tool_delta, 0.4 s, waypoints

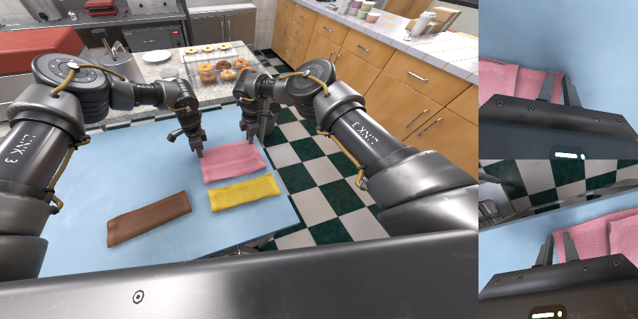R 50 568 526, 2 100 -5, 29 -5 -96, 20. L -178 568 446, 2 100 -5, -29 5 96, 20. Base. Head -6 54. Camera 1423, 0 81 58, 100 0 0

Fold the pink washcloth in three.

R500504502500500500493 L500496502500500500493 E500500
